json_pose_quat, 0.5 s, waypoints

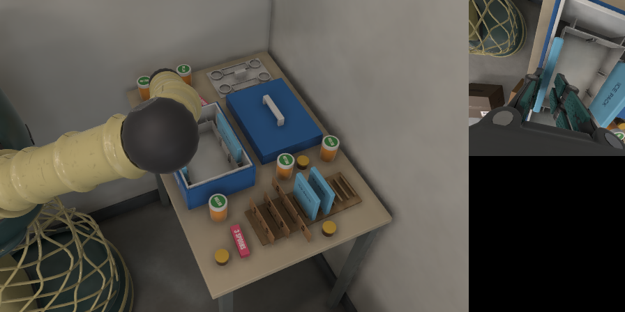R 549 -140 140, -1 -1 -100, 99 -11 0, 23. Base. Camera 278 -939 1161, 31 52 -79, 86 -51 0
{"arm": {"position": [0.549, -0.140, 0.140], "rotation": [0.000, 0.746, 0.666, -0.004], "gripper": 0.023}, "base": [0.000, 0.000, 0.000]}

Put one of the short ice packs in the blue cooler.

{"arm": {"position": [0.587, -0.185, 0.167], "rotation": [0.001, 0.746, 0.666, -0.004], "gripper": 0.034}}
